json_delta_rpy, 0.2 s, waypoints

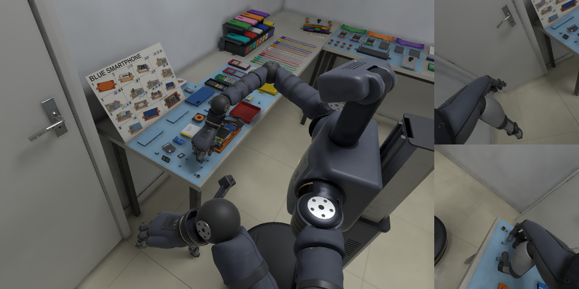R 462 -24 35, -2 0 -100, 22 98 -1, 14, tips 17 27 106, 17 67 108, 6 43 74, -10 40 66, -22 39 60. L 365 405 219, 0 0 -100, -100 0 0, 96, tips 15 12 123, 21 -106 124, 4 -106 125, -13 -107 122, -28 -104 102. Base. Camera 203 635 800, 23 -68 -69, -93 -37 7

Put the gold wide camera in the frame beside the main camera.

{"right": {"position": {"x": 5.7, "y": 56.2, "z": -10.6}, "rotation": {"roll": 0.7, "pitch": 0.8, "yaw": 1.3}, "thumb": {"thumb_x": -0.1, "thumb_y": -0.2, "thumb_z": 0.0}, "index": {"index_x": -0.1, "index_y": 0.0, "index_z": -0.1}, "middle": {"middle_x": -0.1, "middle_y": 0.3, "middle_z": -0.8}, "ring": {"ring_x": 0.0, "ring_y": -0.1, "ring_z": 0.0}, "little": {"little_x": 0.3, "little_y": 0.1, "little_z": -0.5}}, "left": {"position": {"x": -0.4, "y": 0.1, "z": -0.4}}, "base": {"forward": -0.1, "left": 0.0, "turn_left": 0.0}}
